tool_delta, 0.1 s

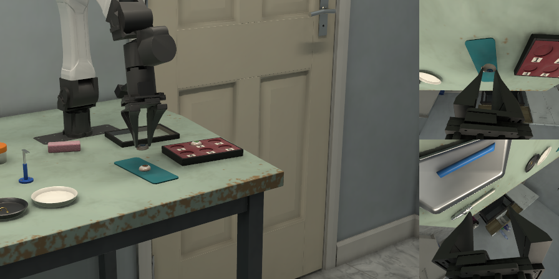R -679 351 981, 72 69 -10, 58 -52 62, 75. L -137 417 1369, 10 95 -31, 95 0 30, 24. Camera 1288, 0 29 96, 100 0 0

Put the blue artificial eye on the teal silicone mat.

L505485510500501502499
